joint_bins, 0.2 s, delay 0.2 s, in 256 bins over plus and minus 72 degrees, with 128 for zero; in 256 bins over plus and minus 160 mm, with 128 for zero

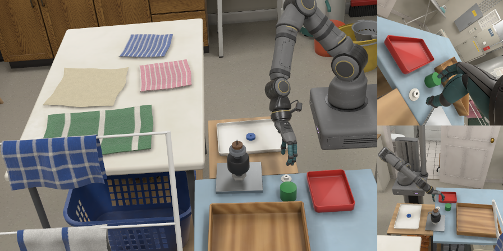R joints 29 40 74 124 1 19 -75, 307 320 96, 11 14 -98, -24 96 11, 52, tips 12 7 105, 18 72 106, 3 72 105. Torso joints 575. Base. Camera 467 1647 1221, 8 -80 -59, -99 -3 -10

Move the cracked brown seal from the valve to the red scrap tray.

123 122 123 111 130 144 134 167 128 128 128 128 128 128 128 128 128 128 128 128 128
